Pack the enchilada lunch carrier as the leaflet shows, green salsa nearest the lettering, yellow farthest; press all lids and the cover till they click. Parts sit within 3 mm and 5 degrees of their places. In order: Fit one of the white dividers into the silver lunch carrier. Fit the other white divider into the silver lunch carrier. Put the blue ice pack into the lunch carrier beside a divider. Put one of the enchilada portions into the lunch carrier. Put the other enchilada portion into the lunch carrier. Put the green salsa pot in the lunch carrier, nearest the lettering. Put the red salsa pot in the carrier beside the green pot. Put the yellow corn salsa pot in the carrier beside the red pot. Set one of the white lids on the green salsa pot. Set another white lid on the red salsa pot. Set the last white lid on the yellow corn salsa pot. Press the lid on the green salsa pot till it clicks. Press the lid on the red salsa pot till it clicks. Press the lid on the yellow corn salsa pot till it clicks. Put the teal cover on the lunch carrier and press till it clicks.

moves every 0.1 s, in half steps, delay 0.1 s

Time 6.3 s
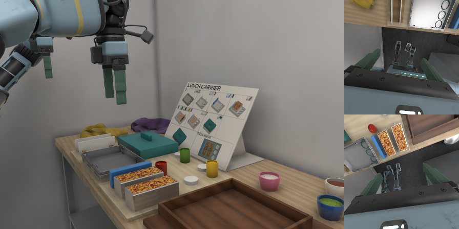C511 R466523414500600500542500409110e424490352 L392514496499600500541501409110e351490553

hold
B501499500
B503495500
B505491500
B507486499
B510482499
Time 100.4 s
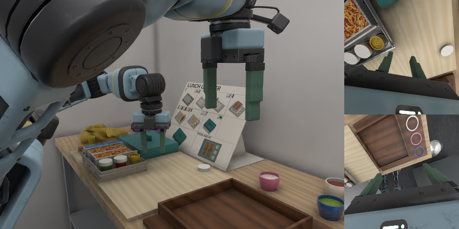C511 R523523366500600500540500408110e481490305 L485575466499600501599501486047e428523516

L596514498e553504445
L594514500501504498500
L593518499
L590522496500502500500
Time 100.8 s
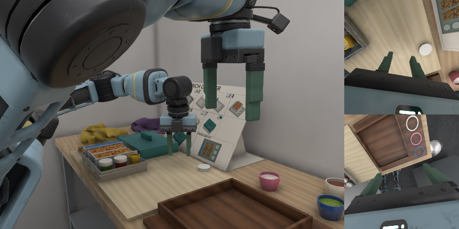C511 R523523366500600500540500408110e481490305 L506578465499600501599501483047e440525504

L571524498
L544526500501502498500
L522520501
hold
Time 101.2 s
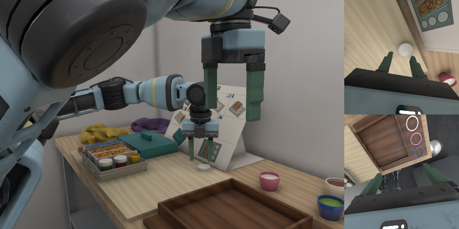C511 R524523366500600500540500408110e481490305 L522584464499600501598501481047e450531490

hold
L500500500
hold
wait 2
L504514508500500500510
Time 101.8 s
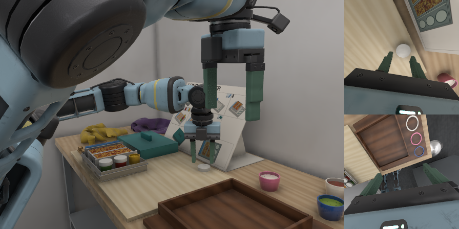C511 R523523366500600500540500408110e481490305 L522585465500600502598501481047e450531490

L508526516
L507528515498500499500
L502522507
L500512503
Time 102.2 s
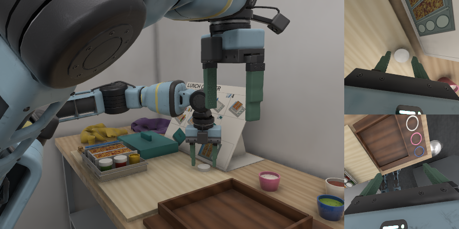C511 R524523366500600500540500408110e481490305 L523589467500600501598500481057e450534491

hold
L500500500
hold
L500500500500500500482
hold
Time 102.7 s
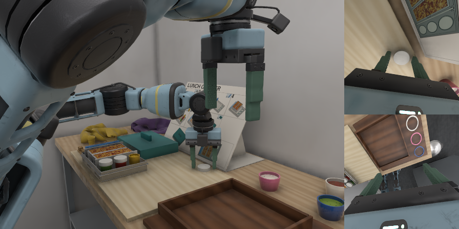C511 R523523366500600500540500408110e481490305 L523590467500600501598500481057e450535491

hold
hold
L497498500
L490484500
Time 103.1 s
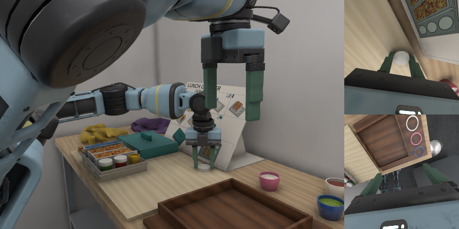C511 R523523366500600500540500408110e481490305 L524590467500600501598500481042e450535491

L476468502503500500500e486472522
L448464504506498499500e471464546
L422468505508496499500e458464561
L411472506510498500500
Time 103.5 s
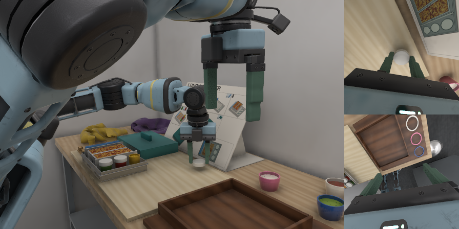C511 R524524366500600500540500408110e481490305 L517585468501600503598500482042e446530497

L408476507513498499500
L405480507514496501500
L405480507514496501500e453470540
L407480508513496499500e455470534
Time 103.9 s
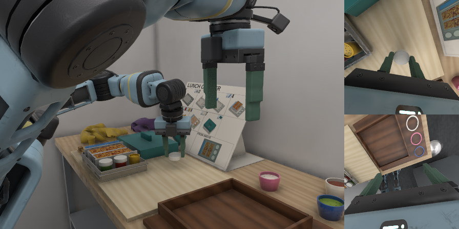C511 R523523366500600500540500408110e481490305 L497580469502599513599500484042e435523510

L406480506513496499500e455472531
L406480506513496499500
L411484506512496501500
L432492505507496500500
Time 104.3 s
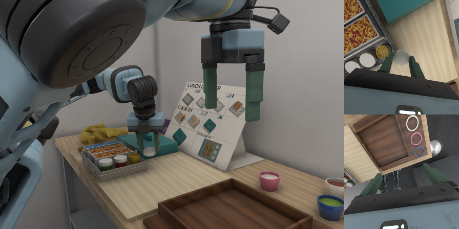C511 R523524366500600500540500408110e481490305 L476575471503597523599500487042e425517517

L456500502504498501500
L479504502
L494502501
hold
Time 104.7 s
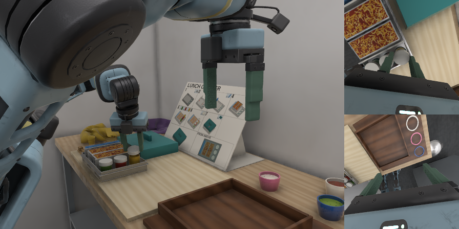C511 R523523366500600500540500408110e481490305 L465575472502596527599501488042e420516520

L500500500
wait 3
L500502500
L500508500498500499500
L500510500
L500510500
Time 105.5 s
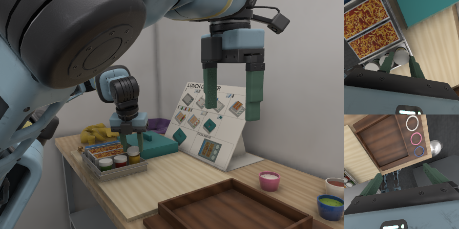C511 R523523366500600500540500408110e481490305 L465576472503596527599501488042e420516520

L500508500
L500504503
L501500506
L501500506
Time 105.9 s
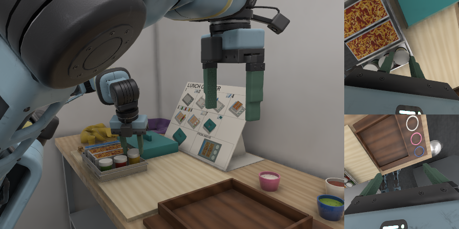C511 R523523366500600500540500408110e481490305 L465577472503596527599501488042e420517521

L501502506496500499500
L502504504484500501500
L500504503473500503500
L499504502469500505500
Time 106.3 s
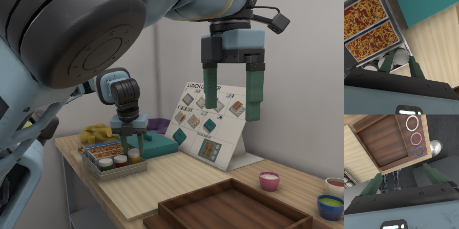C511 R523523366500600500540500408110e481490305 L466578473502598521599500488042e418519523

L499506502472500504500e469516522
L500506500484500501500
L501504498
L500504497
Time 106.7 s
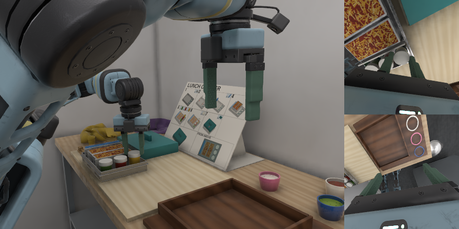C511 R523523366500600500540500408110e481490305 L466578473500600503599500489042e412523527

L500500500
hold
hold
hold
hold
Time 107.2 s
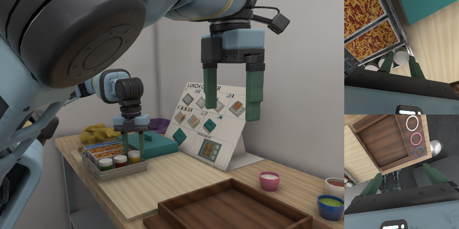C511 R523523366500600500540500408110e481490305 L466578473500600503599500488042e412523527

hold
hold
L500500497
L499500494
L501502496
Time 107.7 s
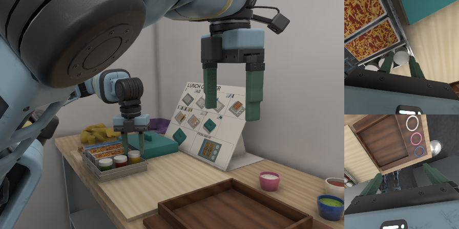C511 R523523366500600500540500408110e481490305 L465578473500600503599500488042e412523527

L500506500
L500506500499500502500
L500502500
hold
